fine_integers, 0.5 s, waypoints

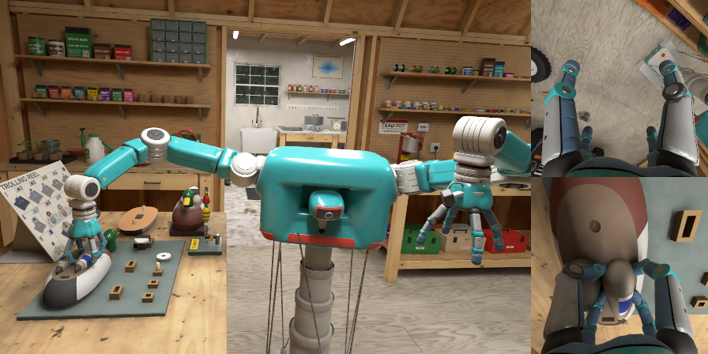R 334 -681 84, 0 -2 -100, 54 84 -1, 45, tips 0 -29 122, 29 0 121, 0 29 121, -30 0 121. L 507 252 300, 1 0 -100, 0 -100 0, 126, tips 0 73 123, 73 0 123, 0 -73 123, -73 0 123. Base. Camera 1195 -60 569, -97 -12 -23, -13 99 4
33415,-68115,8420,8838,30104,-233,4493,0,-2929,12178,2855,0,12119,0,2904,12096,-2979,0,12150,50657,25171,30044,31384,6,110,12610,0,7272,12312,7280,0,12308,0,-7278,12309,-7279,0,12308,0,0,0

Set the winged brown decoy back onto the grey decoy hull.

33372,-68037,7484,8863,30179,-320,3033,0,266,10290,-1422,-100,9202,0,-1368,9147,1390,-100,9113,50877,24855,30047,31416,7,64,12610,0,7273,12311,7280,0,12308,0,-7279,12309,-7280,0,12308,-13,0,-1
